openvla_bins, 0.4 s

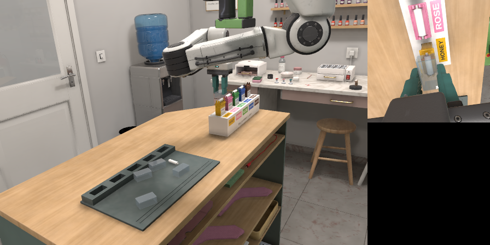R 155 -135 1308, 6 94 35, 84 14 -52, 28. Base. Camera 531, -6 -94 -35

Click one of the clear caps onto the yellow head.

126 133 126 147 133 117 1 128 128 128
